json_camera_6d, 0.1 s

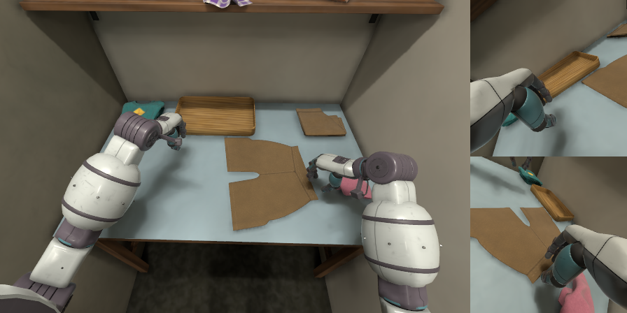R 297 92 751, -3 60 80, -55 -68 49, 34, tips 21 31 154, 30 85 155, 6 85 154. L -211 -61 794, 3 47 88, -12 88 -46, 33, tips 21 -31 153, 30 -85 155, 6 -85 154. Base. Camera 1529, 0 -63 -78
{"right": {"position": [0.297, 0.092, 0.751], "rotation": [-0.837, 0.427, -0.343, -0.547, -0.681, 0.487], "gripper": 0.034, "thumb": [0.021, 0.031, 0.154], "index": [0.030, 0.085, 0.155], "middle": [0.006, 0.085, 0.154]}, "left": {"position": [-0.211, -0.061, 0.794], "rotation": [0.993, 0.091, -0.079, -0.117, 0.880, -0.461], "gripper": 0.033, "thumb": [0.021, -0.031, 0.153], "index": [0.030, -0.085, 0.155], "middle": [0.006, -0.085, 0.154]}, "base": [0.000, 0.000, 0.000]}

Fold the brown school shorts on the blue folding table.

{"right": {"position": [0.297, 0.094, 0.754], "rotation": [-0.836, 0.427, -0.343, -0.547, -0.681, 0.487], "gripper": 0.034, "thumb": [0.021, 0.031, 0.154], "index": [0.030, 0.084, 0.155], "middle": [0.006, 0.085, 0.154]}, "left": {"position": [-0.192, -0.046, 0.783], "rotation": [0.989, 0.118, -0.092, -0.148, 0.872, -0.467], "gripper": 0.033, "thumb": [0.021, -0.032, 0.153], "index": [0.030, -0.085, 0.154], "middle": [0.006, -0.085, 0.154]}, "base": [0.000, 0.000, 0.000]}
